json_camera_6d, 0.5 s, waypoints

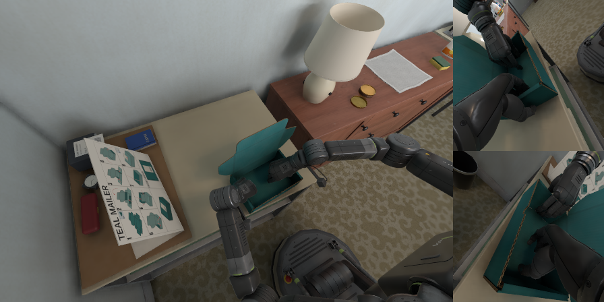R 212 113 874, 0 31 95, -93 35 -11, 32, tips 15 13 124, 15 78 125, 6 44 74, -10 40 66, -22 39 59. L 69 185 822, -10 42 90, -82 48 -31, 25, tips 15 -31 124, 21 -70 125, 4 -72 125, -12 -72 121, -28 -68 109. Base. Camera 1629, 4 -49 -87
{"right": {"position": [0.212, 0.113, 0.874], "rotation": [0.367, 0.885, -0.286, -0.930, 0.350, -0.111], "gripper": 0.032, "thumb": [0.015, 0.013, 0.124], "index": [0.015, 0.078, 0.125], "middle": [0.006, 0.044, 0.074], "ring": [-0.010, 0.040, 0.066], "little": [-0.022, 0.039, 0.059]}, "left": {"position": [0.069, 0.185, 0.822], "rotation": [0.567, 0.769, -0.297, -0.818, 0.483, -0.312], "gripper": 0.025, "thumb": [0.015, -0.031, 0.124], "index": [0.021, -0.070, 0.125], "middle": [0.004, -0.072, 0.125], "ring": [-0.012, -0.072, 0.121], "little": [-0.028, -0.068, 0.109]}, "base": [0.000, 0.000, 0.000]}

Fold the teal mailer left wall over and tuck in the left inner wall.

{"right": {"position": [0.216, 0.117, 0.884], "rotation": [0.370, 0.882, -0.291, -0.928, 0.362, -0.083], "gripper": 0.034, "thumb": [0.014, 0.013, 0.124], "index": [0.016, 0.082, 0.126], "middle": [0.006, 0.044, 0.074], "ring": [-0.010, 0.040, 0.065], "little": [-0.021, 0.039, 0.059]}, "left": {"position": [0.067, 0.186, 0.823], "rotation": [0.568, 0.768, -0.297, -0.818, 0.485, -0.310], "gripper": 0.000, "thumb": [0.019, -0.069, 0.106], "index": [0.020, -0.047, 0.118], "middle": [0.005, -0.061, 0.122], "ring": [-0.012, -0.065, 0.120], "little": [-0.028, -0.067, 0.109]}, "base": [0.000, 0.000, 0.000]}
